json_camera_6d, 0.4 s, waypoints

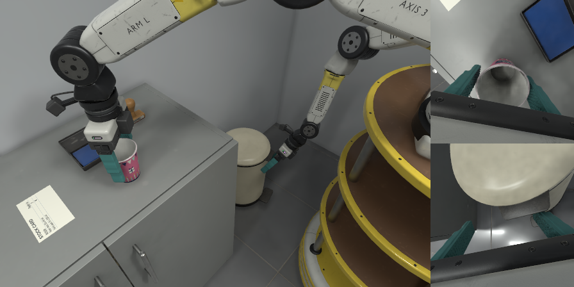R 245 95 1279, -53 61 59, 48 -35 80, 110. L -209 40 639, 3 70 71, 4 -71 70, 81. Camera 1328, -2 -70 -71
{"right": {"position": [0.245, 0.095, 1.279], "rotation": [-0.698, -0.708, 0.107, 0.480, -0.352, 0.804], "gripper": 0.110}, "left": {"position": [-0.209, 0.040, 0.639], "rotation": [-0.999, -0.010, 0.046, 0.039, -0.713, 0.700], "gripper": 0.081}}

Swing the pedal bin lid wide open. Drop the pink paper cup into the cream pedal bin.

{"right": {"position": [0.233, 0.045, 1.234], "rotation": [-0.698, -0.709, 0.106, 0.480, -0.352, 0.803], "gripper": 0.110}, "left": {"position": [-0.209, 0.039, 0.639], "rotation": [-0.999, -0.008, 0.047, 0.039, -0.713, 0.700], "gripper": 0.075}}
